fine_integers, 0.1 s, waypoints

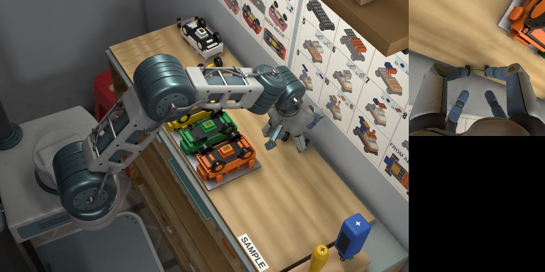R 622 -129 104, 36 19 -91, 16 95 26, 60, tips 0 -40 157, 40 0 157, 0 40 157, -39 0 157. Base. Camera 51 -813 1135, 26 57 -78, 91 -42 0
62190,-12866,10396,2928,27614,3268,6041,0,-3970,15717,3965,0,15733,0,3971,15721,-3948,0,15731,0,0,0

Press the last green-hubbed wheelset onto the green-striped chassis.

62140,-12957,9064,2949,27586,3256,6097,0,-4051,15734,4025,0,15759,0,3906,15717,-3942,0,15760,11,0,0
